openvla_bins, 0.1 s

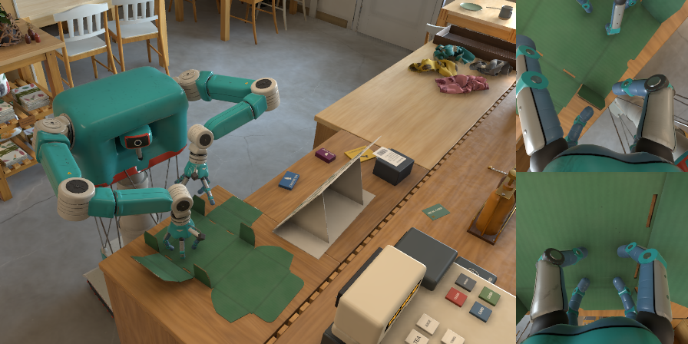R -248 247 1518, -6 78 62, -99 4 -13, 56, tips 0 -35 122, 37 0 122, 0 34 122, -36 0 122. L -222 80 1591, -16 92 35, -67 16 -72, 40, tips 0 27 112, 96 0 109, 0 -27 112, -95 0 110. Base. Camera 1973, 5 -78 -63

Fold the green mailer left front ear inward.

128 128 128 128 128 128 121 128 128 128 128 128 128 128 128 128 128 128 128 129 127 131 133 141 120 66 128 128 128 128 128 128 128 130 127 128 128 128 128 128 128
